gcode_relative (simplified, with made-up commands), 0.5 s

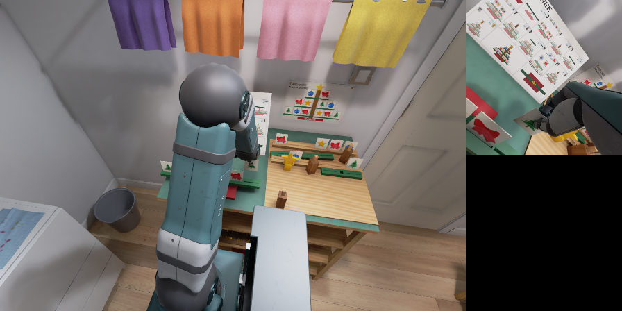R -19 -502 978, -12 -7 -99, -2 -100 7, 0, tips 16 41 124, 22 51 126, 4 54 125. Base. Head -80 47. Camera -46 95 1650, 12 -67 -73, -98 -17 0

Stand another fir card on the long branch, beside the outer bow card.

G91 G1 X-6.9 Y38.8 Z-8.4 A0.3 B-0.2 C-1.9 S0.4
